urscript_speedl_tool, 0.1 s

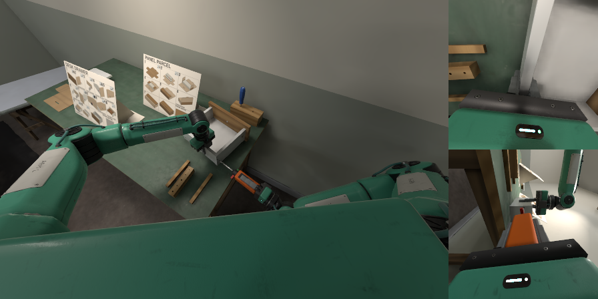R 83 615 258, -76 1 64, -13 -98 -13, 42. L -94 627 422, 3 100 3, 67 -4 74, 15. Base. Head -6 55. Camera 671, 0 83 56, 100 0 0

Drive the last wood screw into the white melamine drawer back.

speedl(in_tool([-0.001, 0.003, 0.013, 0.00, 0.00, 0.00]), a=5) # right
rq_move(180) # right
speedl(in_tool([0.000, 0.000, 0.000, 0.00, 0.00, 0.00]), a=5) # left
rq_move(255) # left
set_base([0.000, 0.000, 0.00])
set_head([0.00, 0.00])
